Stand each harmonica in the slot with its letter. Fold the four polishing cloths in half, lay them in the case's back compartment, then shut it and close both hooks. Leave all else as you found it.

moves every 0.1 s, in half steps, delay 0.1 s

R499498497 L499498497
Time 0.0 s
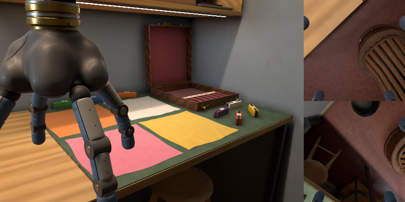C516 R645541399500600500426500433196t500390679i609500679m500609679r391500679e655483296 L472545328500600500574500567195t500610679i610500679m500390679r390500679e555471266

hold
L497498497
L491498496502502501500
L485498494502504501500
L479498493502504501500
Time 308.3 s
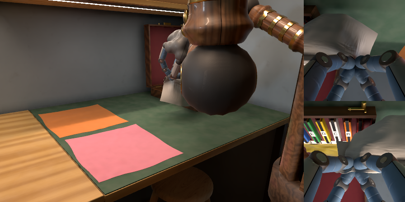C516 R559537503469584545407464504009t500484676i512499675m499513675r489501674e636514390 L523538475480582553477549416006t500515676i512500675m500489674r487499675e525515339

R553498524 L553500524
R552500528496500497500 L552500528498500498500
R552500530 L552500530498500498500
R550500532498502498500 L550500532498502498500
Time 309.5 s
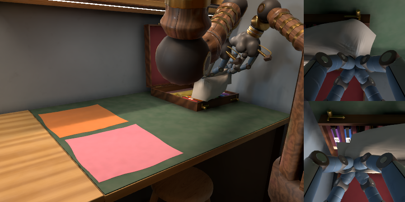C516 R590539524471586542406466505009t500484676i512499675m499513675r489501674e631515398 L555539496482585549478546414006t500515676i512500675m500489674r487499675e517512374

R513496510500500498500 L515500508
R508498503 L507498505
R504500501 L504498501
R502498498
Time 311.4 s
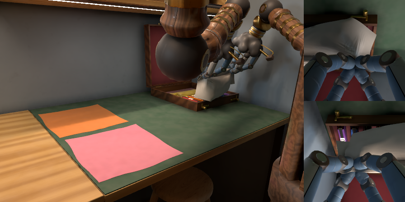C516 R593539526472586542406467505009t500484676i512499675m499513675r489501674e629516401 L557540498483585550478546414006t500515676i512500675m500489674r487499675e517511379

R496506516 L498506514
R495508521 L495508521
R494512525 L492512525
R492516527498500500500 L490516527e488490526
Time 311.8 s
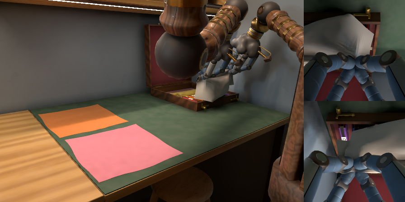C516 R593541530472586542406467505009t500484676i512499675m499513675r489501674e627516404 L557541502483585550478546414006t500515676i512500675m500489674r487499675e516510381

R488518528 L488520528498500498500e488490526
R483522530 L483522530e492492523
R481524529 L482524528
R480522527498502498500 L480524527500500498500
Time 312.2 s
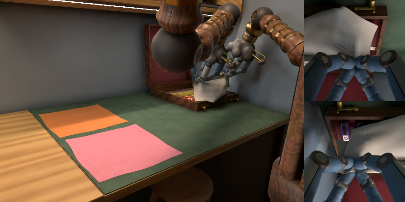C516 R590546537472587541406467505009t500484676i512499675m499513675r489501674e623516410 L554546509483586549479545413006t500515676i512500675m500489674r487499675e514508386

R478522527 L478524527498500498500
R475524529500500498500 L476524527
R475522529500500498500 L473522528498502498500
R476520527498500498500 L473520528
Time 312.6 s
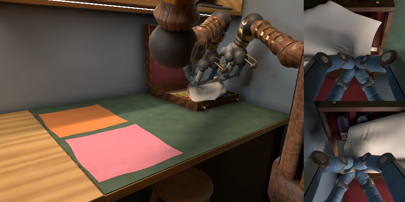C516 R585552544473588540405468506009t500484676i512499675m499513675r489501674e619515416 L549552516484586548479544413005t500515676i512500675m500490674r487499675e513507390

R475518529 L475518529498500498500
R475516529498500498500 L475516529
R475512529 L475512529500500498500
R475510529 L473512528498500498500r506501497
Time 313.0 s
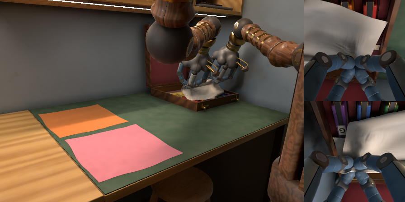C516 R580557551474589538405470507009t500484676i512499675m499513675r489501674e614514423 L544557523485587546480543412005t500515676i512500675m500490674r487499675e511504395

R475512529498500498500 L473512528
R473510528 L475512529
R476510527 L476510527500500498500
R478510525 L478508525498500498500
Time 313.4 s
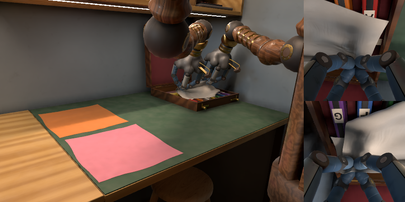C516 R574560558475590537405471507009t500484676i512499675m499513675r489501674e609511430 L538560530486588545480542412006t500515676i512500675m501490674r487499675e510501401

R478508525500500498500e471486530 L478510523
R481508521498500498500 L478508523
R479508521 L481508521500500498500
R483508522 L481508521
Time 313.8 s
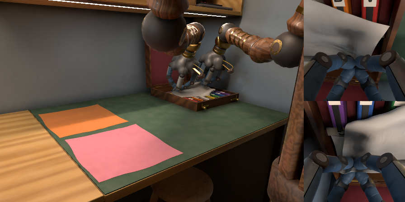C516 R569562564476590536404472507009t500484676i512499675m499513675r489501674e604509436 L534563536487589544481541411006t500515676i512500675m501490674r487499675e509498406

R483506520 L481508519
R483506520 L481508519498500500500
R481508519498502498500 L483506520
R481508519 L483508518
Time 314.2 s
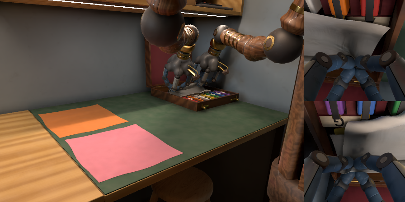C516 R565565569476590536404472507009t500484676i512499675m499513675r489501674e601507441 L529565541487589544481541411006t500515676i512500675m501490674r487499675e508495411

R481506519 L481508519500500498500
R483506518 L481508519
R483506518 L483506518
R485506516 L485506516
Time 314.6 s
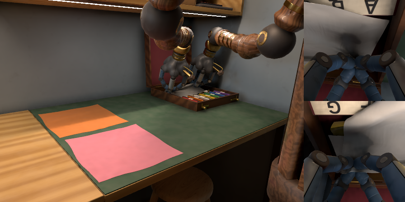C516 R561567574477591535404473508009t500484676i512499675m499513675r489501674e598503446 L525568546488589543481541410006t500515676i512500675m501490674r487499675e507491415

R486504514500500500500 L486504514498500498500
R488504512 L488502512
R491502509500500498500 L491502507
R493500503 L493500503
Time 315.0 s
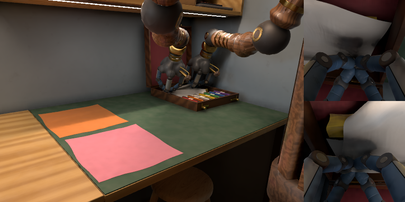C516 R558569578477591535404473508009t500484676i512499675m499513675r489501674e596501451 L523570550489590542482540410006t500515676i512500675m501490674r487499675e507487420

R498498502500500500500 L496498501
R498498500
L498500498
hold
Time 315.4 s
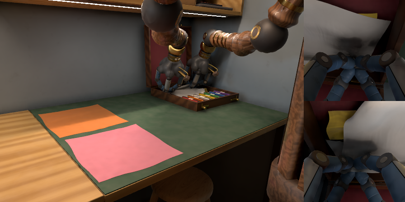C516 R558570579478591534404473508009t500484676i512499675m499513675r489501674e595500452 L522570551489590542482540410006t500515676i512500675m501490674r487499675e508487421

hold
L499496496
hold
hold
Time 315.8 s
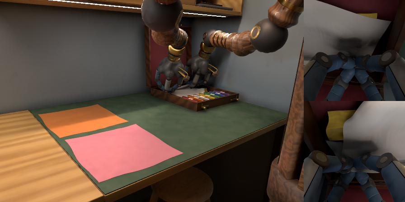C516 R557570579478591535404473508009t500484676i512499675m499513675r489501674e595500452 L522570551489590542482540410006t500515676i512500675m501490674r487499675e508486421

hold
R500498498 L500498498
R500498500500500498500 L500498500
R500498502503502496500 L500498502500500502500
R501498504505502497500 L501498504
R501498504505502495500 L503498505
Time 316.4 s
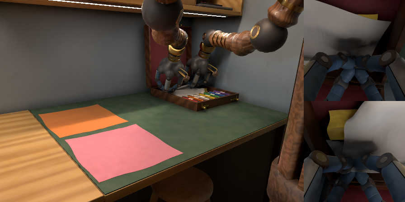C516 R558570580479591535404475508009t500484676i512499675m499513675r489501674e595500452 L522570552488590542482540410006t500515676i512500675m501490674r487499675e508486422

R501498504505504495500 L503498505498500502500
R499498506505504495500 L503498505
R501500506505502495500 L501500504500498502500
R501498504503502494500 L499500504
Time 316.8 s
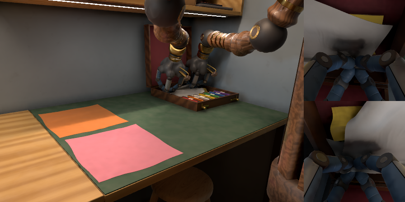C516 R558570582483591539403478510009t500484676i512499675m499513675r489501674e594500452 L523571554487590541481538410006t500515676i512500675m501490674r487499675e510483425

R502498502503504494500 L501496504
R500498502 L502498502
R500500500502500498500
R500498498502500498500
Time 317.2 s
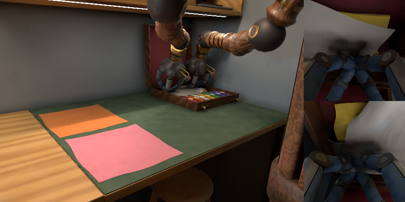C516 R558571583487590541402481511009t500484676i512499675m499513675r489501674e593499453 L523571555486590541482538409006t500515676i512500675m501490674r487499675e511481427

hold
hold
hold
hold
L499498496498500502500
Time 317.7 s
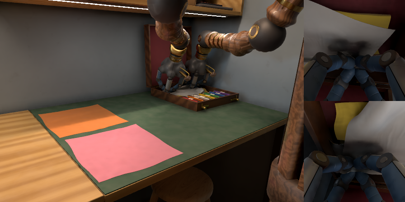C516 R559571583488590542402482511009t500484676i512499675m499513675r489501674e593499452 L523571555486590541482538409006t500515676i512500675m501490674r487499675e511481427

hold
R497496495500500502500 L497496495
R495496493497498504500 L493496491500498500500
R493496491497498504500 L492496489500498502500
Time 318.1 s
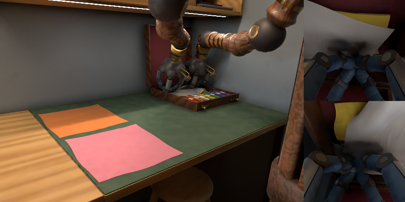C516 R558571583487590541402481511009t500484676i512499675m499513675r489501674e593499452 L523571555486591540481537409006t500515676i512500675m501490674r487499675e511480428

R491496491497498504500 L490498488
R489498490497498504500 L490498488498498502500
R489498490497498506500 L490498488
R492498489495496505500 L492496489497500504500
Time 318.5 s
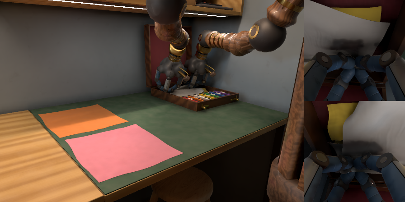C516 R556570582484591539403478510009t500484676i512499675m499513675r489501674e593499452 L521571553484591539482536408006t500515676i512500675m501490674r487499675e510481426

R492496489 L492498489
R493496491497498504500 L491496491500498502500
R493498493 L493498491
L495498493
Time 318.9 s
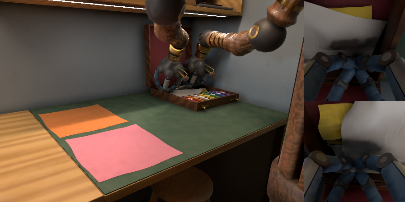C516 R555570580480591536403476509009t500484676i512499675m499513675r489501674e594499452 L519571552482591538482535408006t500515676i512500675m501490674r487499675e510482425

R497496495500500502500 L497498495t500497499i497500498m499502499r504501498
Li496500498m499503498r505501497
Lt500496498i495500497m499504498r506501497
R500498498 Li494500497
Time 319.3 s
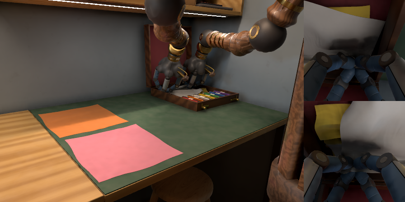C516 R554570579479591536404474509009t500484676i512499675m499513675r489501674e594499452 L518571551482591537483534408006t500514676i512500675m500489675r487499675e509482425

hold
Lm500505497
L499496496
R501494496 L499496494
R501490494502500500500 L501492492502502500500t500497499i496500498m500503499r505501498
R503486492502500502500 L503486492504502503500t500500501i500500501m500499501r501501500
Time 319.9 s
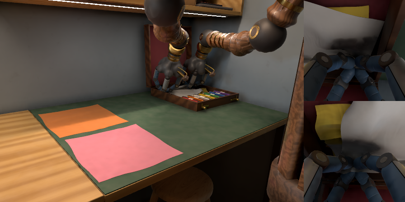C516 R554570579479591536404474509009t500484676i512499675m499513675r489501674e594500452 L518571551482591537482534408006t500515676i512500675m500489675r487499675e509483425

R505480491503498505500 L505482491506500503500i501500501m500498501r500501501
R508478487505498505500 L508478487508500503500m500499500r501501500
R510474485507500505500 L511472483510502504500t500498499i498500499m500501500r502501499
R511468483507500507500 L511470483510502504500i497500499r503501499e488520474
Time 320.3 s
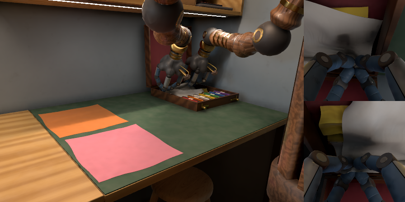C516 R556566578476589538405471507009t500484676i512499675m499513675r489501674e596502449 L520566549480589542481538410009t500515677i513500676m500487676r487499677e508487420

R513468482507500507500 L511468481512502504500t500497499i496500498m500504499r504501498e488520474
R513468482509500507500 L513468480511502506500t500496498i495500497m500505497r505501497
R516470478511498510500 L516470478511502506500t500495497i494500496m500506496r507501496
R520470475513498510500 L518470476513500508500t500494497i493500496m500507496r508501496
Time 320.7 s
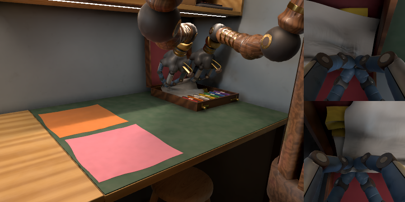C516 R558559574471585544406465505009t500484676i512499675m499513675r489501674e600506442 L523560546478584549478545413006t500514677i512500675m500489676r487499676e506493413

R520470473515500510500 L518472472515500510500i493500497
R520470473514500512500 L521470471515500510500r509501496
R521470471514500512500 L521470471515500510500t500494497i493500496m500506497
R519472469514500512500 L521472471514500512500r509501495
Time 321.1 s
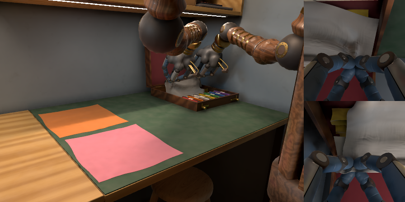C516 R563552569464577552410457501009t500484676i512499675m499513675r489501674e607511431 L527553541473577558474552419005t500514677i511500676m500489675r487499677e507499404

R519472469513500510500 L519474467513500510500i492500496
R519472467511500508500 L518474464511500508500m500507496
R518474462509498507500 L518474462509500507500
R517478458505498505500 L518476460507498505500
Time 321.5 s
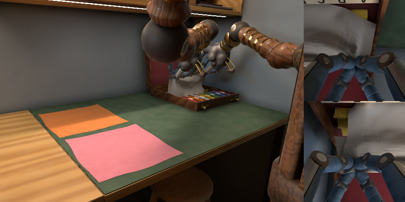C516 R567546562459570559413451497009t500484676i512499675m499513675r489501674e615514420 L531547534468569564470557423004t500514677i511500676m500490675r487499677e509504395

R517480456 L517480456504498503500
R513480455 L513482453
R513480453 L513482453500500500500t500494497
R512482449498500500500 L514482451498500500500
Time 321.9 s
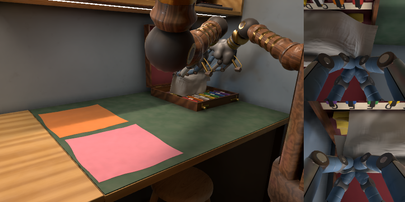C516 R571542553458568560413450496009t500484676i512499675m499513675r489501674e621515412 L535542524466567566470558425004t500513677i510501676m500490675r487498677e511508387

R510482449496500497500 L510482449496500499500
R506484448496500497500 L506484446496500497500r510502495
R500488445496500497500 L498488445497500495500
R493490442495500495500 L490490444495498495500
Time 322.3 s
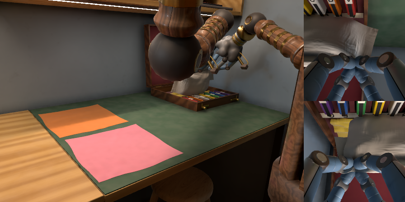C516 R573538541459570558413451497009t500484676i512499675m499513675r489501674e627516404 L537539513468570564470557424004t500513677i510501676m500490675r487498677e513511378

R485492441493500493500 L485492441493498495500t500494497
R481496438491500493500 L479496438491500495500
R475498438491498495500 L477498438491500495500m500507496
R475498437491498495500 L477498438491498495500t500493496
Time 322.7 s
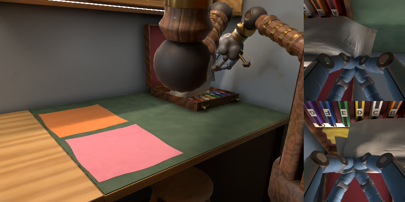C516 R570537528463575554410456500009t500484676i512499675m499513675r489501674e631515397 L534538500472575560473554420004t500513677i510501676m500490675r487498677e516514366

R475496438491500493500 L475496438491498495500
R476498436491500493500e515500492 L473498437491500495500
R473500437489500494500e515500496 L473500437491500495500
R475500441491500495500 L475500441493498495500
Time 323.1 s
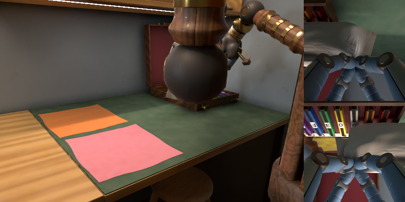C516 R564537514466580549408460502009t500484676i512499675m499513675r489501674e635515393 L528538486475580555475549417004t500513677i510502676m500490675r488498677e520515354

R483500465495498495500 L483500463494498497500
hold
hold
R500498500
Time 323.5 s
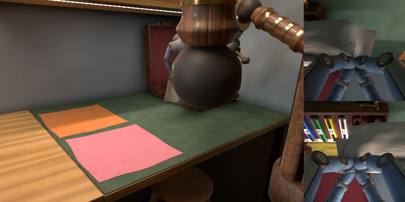C516 R562538508468583546407463503009t500484676i512499675m499513675r489501674e636515393 L525538480477582552477547415004t500513677i510502676m500490675r488498677e523516347

hold
hold
R501498496
R501498496 L501498496
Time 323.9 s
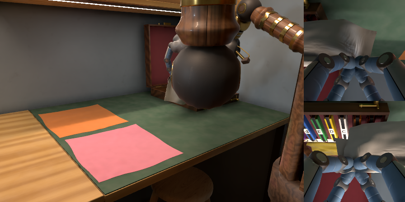C516 R562538508468583546407462503009t500484676i512499675m499513675r489501674e636515393 L526538480476582552477547415004t500513677i510502676m500490675r487498677e523516347

hold
hold
hold
L500498498
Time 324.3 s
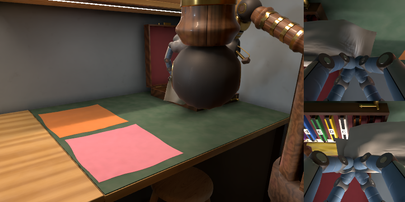C516 R562538508468583546407462503009t500484676i512499675m499513675r489501674e636515393 L526538480476582552477547415004t500513677i510502676m500490675r487498677e523516347

R500498498
hold
R495498491 L495500491500500498500
R483502467496500499500 L483502469497500495500
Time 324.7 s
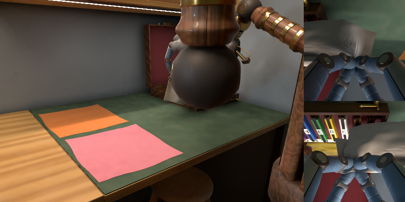C516 R562538508468583546407462503009t500484676i512499675m499513675r489501674e636515393 L526538480476582552477547415004t500513677i510502676m500490675r487498677e523516347

R472504447492500497500 L472504447495500495500
R467506440490498497500 L467506440494500497500
R464506442492498499500 L462508442492500497500
R462510446492498499500 L462510446492498497500
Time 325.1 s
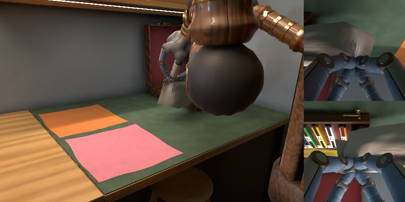C516 R556539497469586541407464504009t500484676i512499675m499513675r489501674e638514391 L520539469479585549478544413004t500513677i510502676m500490675r487498677e527515338

R462512448490496498500 L462510448494498497500e528492460
R465512450490496498500 L463512450494500497500e528490462
R467512454492498499500 L465514454494500497500e521492471
R469516465492498499500 L469516465494498497500
